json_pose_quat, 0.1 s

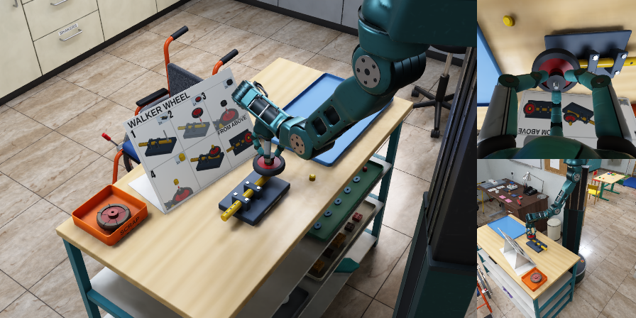R 348 -343 125, 0 0 -100, 85 52 0, 34, tips 0 -24 150, 21 12 151, -24 14 153. Base. Camera 161 941 1201, 16 -75 -64, -98 -20 -2
{"arm": {"position": [0.348, -0.343, 0.125], "rotation": [0.000, 0.487, 0.873, 0.000], "gripper": 0.034, "thumb": [0.000, -0.024, 0.150], "index": [0.021, 0.012, 0.151], "middle": [-0.024, 0.014, 0.153]}, "base": [0.000, 0.000, 0.000]}

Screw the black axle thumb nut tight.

{"arm": {"position": [0.348, -0.343, 0.133], "rotation": [0.000, 0.487, 0.873, 0.001], "gripper": 0.047, "thumb": [0.000, -0.031, 0.152], "index": [0.027, 0.016, 0.152], "middle": [-0.028, 0.016, 0.153]}}
